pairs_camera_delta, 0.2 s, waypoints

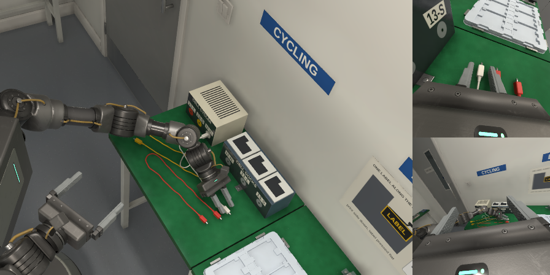R -240 123 1045, 54 -57 62, 81 55 -21, 110. L 71 246 1681, 46 88 13, -74 46 -49, 34. Base. Camera 1486, 14 -60 -79

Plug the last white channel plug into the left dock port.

R: position x=+0 y=-1 z=+0 | L: position x=-1 y=+2 z=+3 rotation rx=+0.0 ry=+0.0 rz=+0.0 | base forward=+0 left=+0 turn_left=+0.0
